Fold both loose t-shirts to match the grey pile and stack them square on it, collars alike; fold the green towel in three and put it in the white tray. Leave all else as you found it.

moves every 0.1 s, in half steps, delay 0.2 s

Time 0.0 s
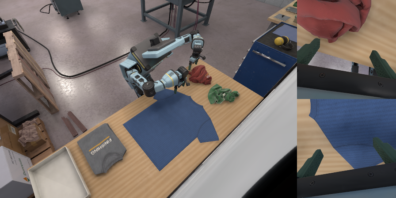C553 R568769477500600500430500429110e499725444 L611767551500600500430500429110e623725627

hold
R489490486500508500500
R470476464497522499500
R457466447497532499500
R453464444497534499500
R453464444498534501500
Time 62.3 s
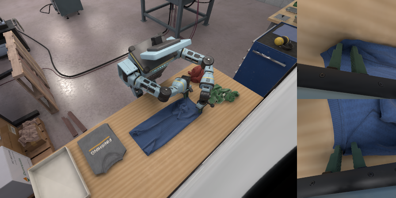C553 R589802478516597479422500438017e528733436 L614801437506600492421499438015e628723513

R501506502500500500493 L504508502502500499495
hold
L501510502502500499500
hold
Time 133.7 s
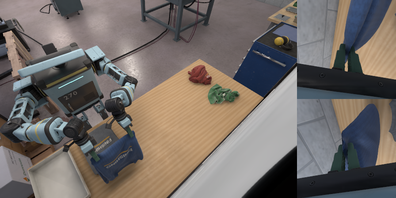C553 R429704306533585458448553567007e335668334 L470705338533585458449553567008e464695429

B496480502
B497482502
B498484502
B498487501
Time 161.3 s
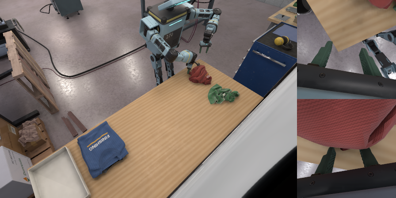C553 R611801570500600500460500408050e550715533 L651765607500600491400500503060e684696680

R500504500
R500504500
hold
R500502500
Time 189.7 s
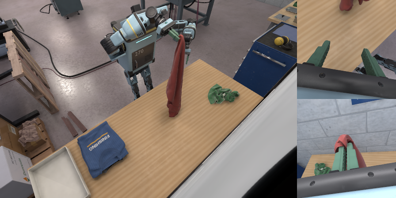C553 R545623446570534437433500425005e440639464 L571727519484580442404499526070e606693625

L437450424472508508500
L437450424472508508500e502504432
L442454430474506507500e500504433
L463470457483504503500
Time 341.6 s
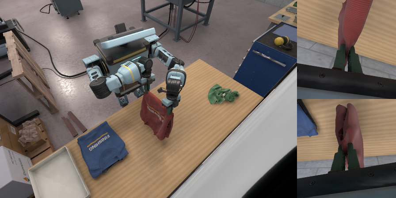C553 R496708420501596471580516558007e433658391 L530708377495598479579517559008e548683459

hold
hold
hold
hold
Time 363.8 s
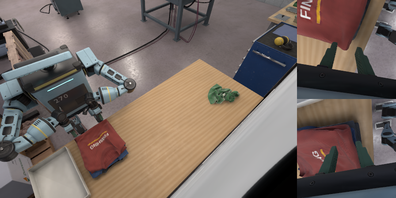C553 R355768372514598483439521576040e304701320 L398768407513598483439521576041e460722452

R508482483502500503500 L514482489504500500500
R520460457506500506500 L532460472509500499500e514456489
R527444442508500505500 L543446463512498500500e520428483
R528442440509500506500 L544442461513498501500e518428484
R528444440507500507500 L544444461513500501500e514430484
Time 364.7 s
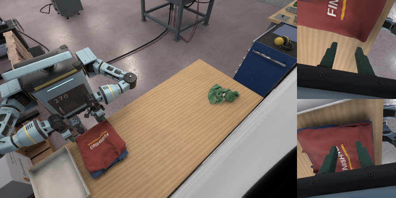C553 R363751355507599491438511578040e296688318 L411751396513599495438512578041e464702447

R528442440507500507500 L545444462513498499500e494442483
R529442441506500506500 L545444462512500500500e491438482
R529444441506500506500 L545444462512500500500e488438481
R519460459505500504500 L531460474507500500500e490458485
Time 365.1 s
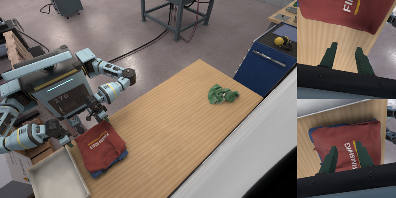C553 R369739342503600497438504578040e295682318 L421739388514599505438505578041e464689443

R508482483 L513480487e494480494
R501498497 L502498499
hold
hold
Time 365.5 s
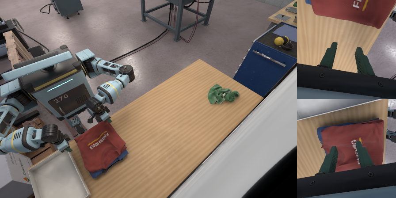C553 R373731333499600501437499578040e298679319 L427730382513599511438500578041e462680441

hold
hold
R500502500 L502502499
hold
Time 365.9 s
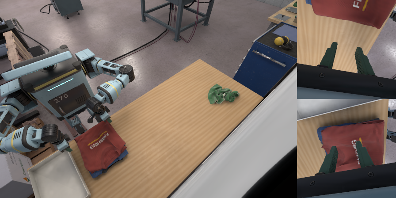C553 R373730333500600500437500578040e298678319 L427730382514599510438500578041e462680441

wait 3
B500501500
B500502500
B500504500
B501505500
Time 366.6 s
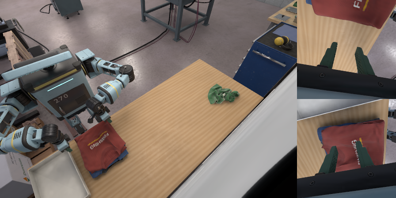C553 R373731333500600500437500578040e298679319 L427731382514599510438500578041e462680441

B501506500
B501508500
B500509500
B500510500
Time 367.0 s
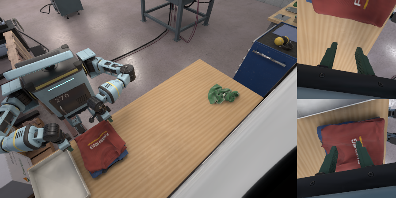C553 R375731334500600500437500578040e300679320 L429731383514599510438500578041e464680442

B501511500
B501513500
B501515500
R503500501 B501516500
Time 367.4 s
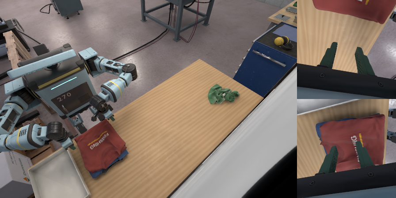C553 R378731337500600500437500578040e303679323 L432731386514599510438500578041e468680445

B502517500
B502518500
B502519500
B501520501
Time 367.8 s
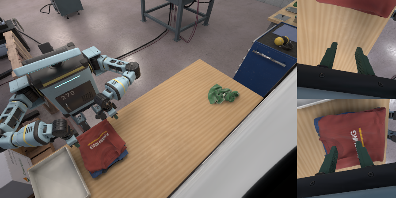C553 R384731340500600500437500578040e309679326 L438731389514599510438500578041e473680448

B501521501
B502522500
B502524500
B502525500
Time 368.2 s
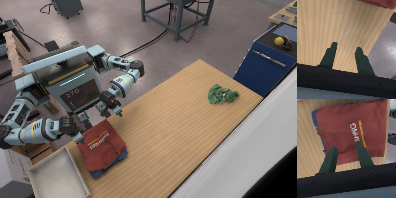C553 R392731345500600500437500578040e316679331 L445731394514599510438500578041e480680453

B502526500
B502527500
B502528500
B503529500
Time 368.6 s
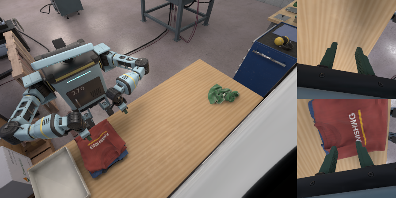C553 R401731351500600500437500578040e325679337 L454731400514599510438500578041e489680459

B503530500
B502531501
B502532501
B503533500
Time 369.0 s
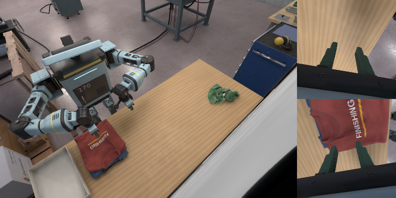C553 R411731358500600500437500578040e336678344 L465731407514599510438500578041e500680466

B503534500
B503534500
B503535500
B503536500
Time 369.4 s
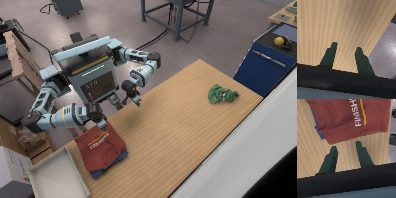C553 R423731366500600500437500578040e348678352 L477731415514599510438500578041e511680474

B502536500
R500500500 B503537500
B503538501
B503539501
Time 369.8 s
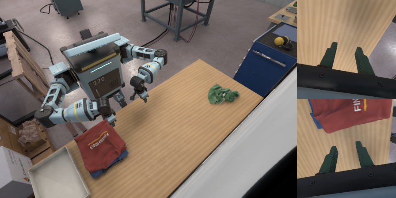C553 R436731374500600500437500578040e360678360 L489731424514599510438500578041e524680483

B503539500
B503540500
B503540500
B503540500
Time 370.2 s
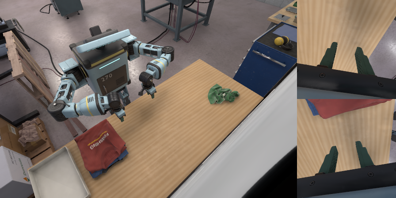C553 R450731384500600500437500578040e374679370 L503731433514599510438500578041e538680492

B503540500
B504541501
B504541501
B503542500
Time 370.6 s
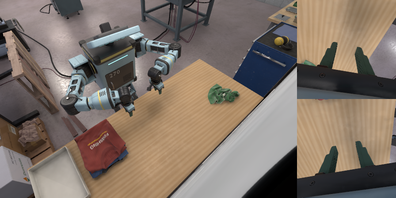C553 R464731393500600500437500578040e389679379 L518731443514599510438500578041e552680502

B503542500
B503542500
B503542500
B503542500
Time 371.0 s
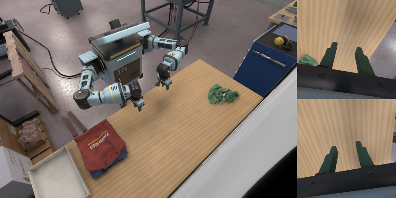C553 R479731404500600500437500578040e404679389 L533731453513599510437500578041e567680512

B504542501
B504541501
B503541500
B503542500
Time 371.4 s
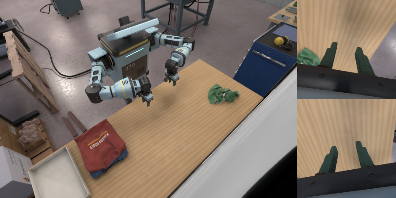C553 R494731414500600500437500578040e419679400 L548731463514599510437500578041e582680523

B503542500
B503541500
B503541500
B504541501
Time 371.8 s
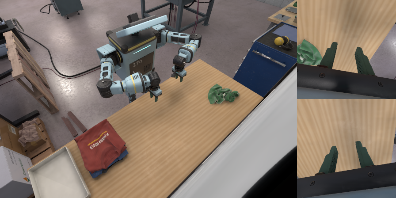C553 R509731424500600500437500578040e434679410 L563731473514599510437500578041e597680533

B504541501
B503540500
B503539500
B503539500
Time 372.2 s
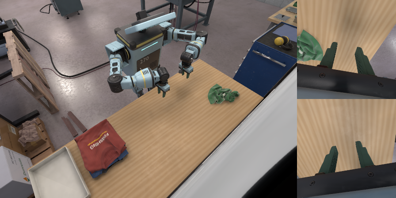C553 R524731434500600500437500577040e449679419 L578731483514599510437500578041e612680543

B503539500
B503538500
B503537501
B503537501
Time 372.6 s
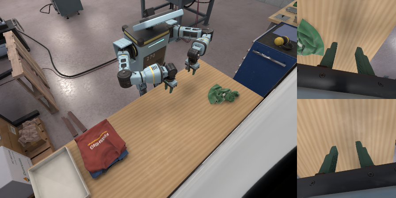C553 R538731443500600500437500577040e463679429 L591731493514599510437500578041e626680552

B503536500
B503536500
B503535500
B503534500
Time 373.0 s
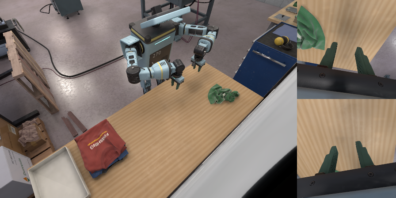C553 R552731453500600500437500577040e476679438 L605731502513599510437500578041e639680562

B502533500
B502532500
B502531500
B503531501
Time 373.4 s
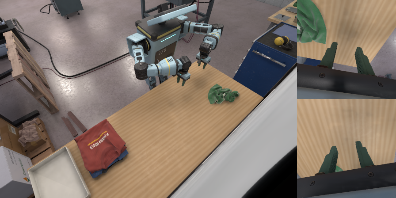C553 R564731461500600500437500577040e489679446 L617731510513599510437500578041e652680570

B503530501
B502529500
B502528500
B502527500
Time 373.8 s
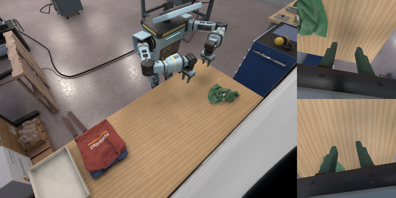C553 R575731468500600500437500577040e500679454 L628731518513599510437500578041e663680578

B502525500
B502524500
B502523500
B502522500
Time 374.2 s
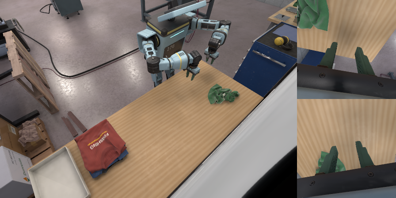C553 R585731475500600500437500577040e510678460 L638731525513599510437500578041e672680584

B502521500
B501520500
B501518500
B501517501
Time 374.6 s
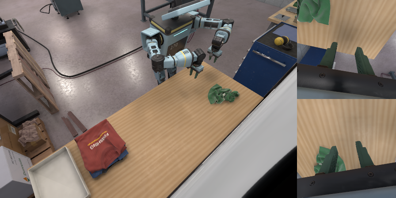C553 R593731481500600500437500577040e518679466 L646731530513599510437500578041e680680590

B502516501
B502515500
B501514500
B501513500
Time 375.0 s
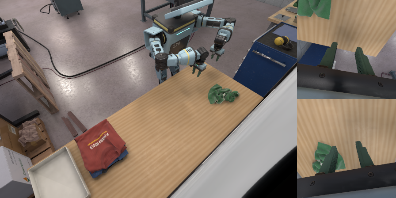C553 R599731485500600500436500577040e524679470 L652731535513599510437500578041e686680594

B501511500
B501509500
B500508500
B500507500
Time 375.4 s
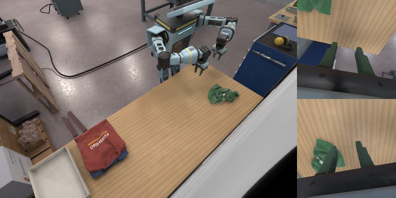C553 R604731488500600500436500577040e528679473 L657731538513599510437500578041e691680597

B500506500
B501504500
B501503500
hold
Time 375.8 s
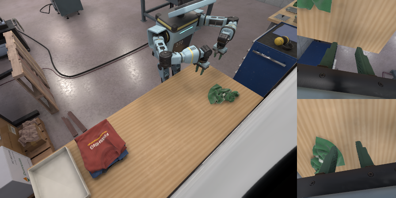C553 R606731490500600500436500577040e531679475 L659731540513599510437500578041e693680599

hold
hold
R500502500 L500502500
R500516500501500502500e505526492 L500516500501500502500e507530493
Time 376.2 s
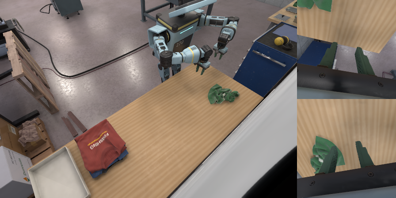C553 R607731490500600500436500577040e532679475 L660731540513599510437500578041e694680599

R502536499504500502500e510558479 L502536499504500502500e516566485
R500554500504500502500e512584471 L502552499504500502500e524594475
R501554497501500502500e512588471 L502552499e524598478
R500548500e510584475 L498550501500500500500e520590480
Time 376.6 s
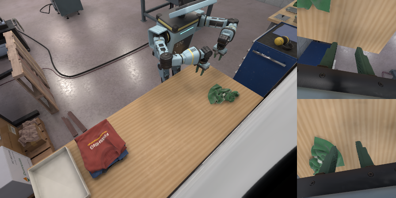C553 R607735490499600502436498577040e533685473 L660735540512599512437498578041e696687598

R498542501e510576479 L498542501e516578480
R498538501e508570483 L500538500499500498500e513572483
R500534500499500498500e509564485 L500534500e511564484
R502532499e510560486 L500532500e511554484
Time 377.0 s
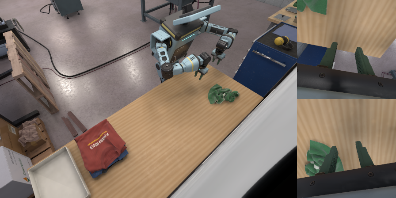C553 R607746490498600503436497577040e535703468 L660746540511599512437497578041e700707593

R500534500497500499500e511564488 L500534500499500498500e510548486
R498534501e511566491 L500534500e510542489
R500528500499500498500e512560493 L500528500499500498500e509532492
R500520500499500498500e512556493 L500522500499500498500e508528490
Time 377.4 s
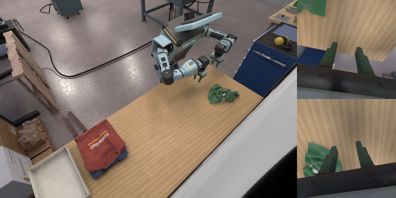C553 R607754490499600501436498577040e537717465 L660754540512599512437499578041e702720590

R500506500e511536495 L500508500e505516492
Re506514498 L500498500
hold
R500504500 L500504500500500500500
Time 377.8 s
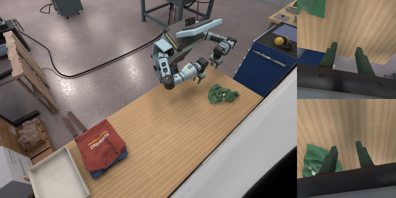C553 R607758490500600500436499577040e539728463 L660759540513598511437500578041e704725588

hold
R503504498500498500496 L500504500500500500496
R519514488500488500500e507490500 L507514489499500503500e503494505
R537526476500476500500e513476499 L516526476498500504500e504488510
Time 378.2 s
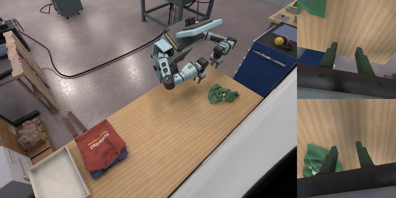C553 R607758490500600500436500577040e540728463 L660758540514599510437501578041e704725588

R550532471500470500500e519468500 L522532472496500505500e506486510
R552534467500468500500e524470501 L522534472496500505500e505486508
R551534468500468500500e528486503 L520534471496500505500e504486507
R551532468499468498500 L518532469495500503500e502486503
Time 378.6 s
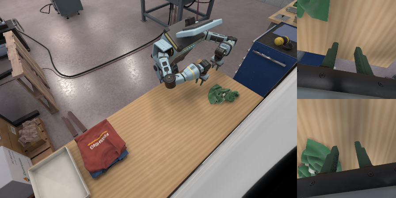C553 R614762486499600500426499567036e542724463 L663762536511599509437500578037e705723589

R551532468501468497500 L520532471495500503500e500498500
R549532469501468497500 L520532471496502505500e500512500
R550532471500468500500 L520534471496502505500e498518501
R550534471500468500500 L520534471496500505500
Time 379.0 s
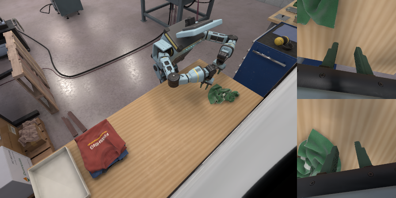C553 R624769478500600500412499547036e550723464 L667769529508599506437500578037e705721590

R551532468499468498500 L520532471496500505500
R548534467499468498500 L520534471496500505500
R551532468499468498500 L520532471495500503500
R550534471500468500500 L520532471495500503500
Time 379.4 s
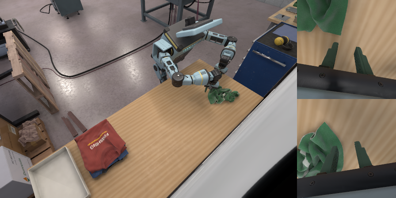C553 R635776472499600500403499525036e559725467 L671776523504600504438500578037e705725589

R552532470500468500500 L520532471496500505500
R547530470499470498500 L521530473496500505500
R530520481499482498500 L513520483
R510508494499494498500 L503508493
